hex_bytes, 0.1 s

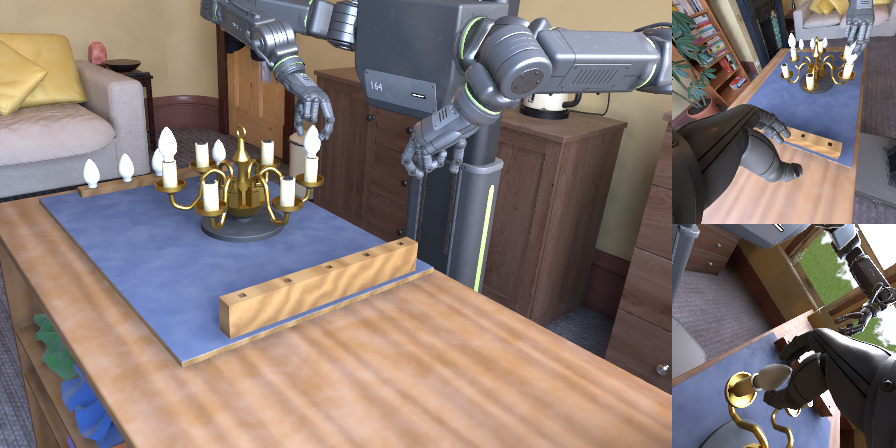R -34 317 1179, -1 99 -16, 82 -8 -57, 45, tips 13 10 104, 19 68 105, 5 68 105, -8 33 53, -18 33 48. L 160 272 848, 17 90 40, 99 -14 -9, 37, tips 12 -14 105, 20 -64 106, 5 -64 106, -9 -34 55, -18 -33 50. Base. Camera 521, 2 40 92, 100 -4 0

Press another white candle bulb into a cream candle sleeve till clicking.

7FF7FF7E780080080070A8008008008008008008008008008008008007F48077FF8008008008008008008A1800800800800800800800800800800800800800800800800800800
